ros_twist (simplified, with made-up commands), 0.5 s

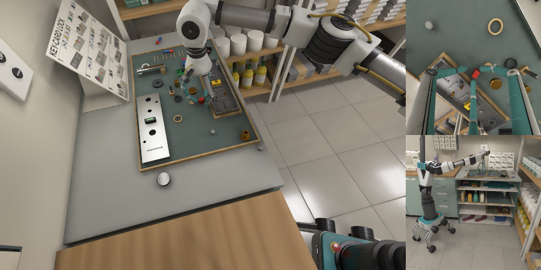R 749 -375 895, -1 0 -100, 73 -68 0, 38, tips 0 -25 199, 21 13 199, -22 13 199. Base. Camera 585 121 1466, 18 -50 -84, -97 -24 -7

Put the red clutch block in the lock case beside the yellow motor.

twist: {linear: {x: 0.000, y: 0.000, z: -0.002}, angular: {x: 0.00, y: 0.00, z: 0.00}}
gripper: {position: 0.027}
thumb: {thumb_x: 0.000, thumb_y: 0.014, thumb_z: 0.000}
index: {index_x: -0.008, index_y: -0.004, index_z: 0.000}
middle: {middle_x: 0.010, middle_y: -0.005, middle_z: 0.000}
cmd_vel: {linear: {x: 0.000, y: 0.000}, angular: {z: 0.000}}
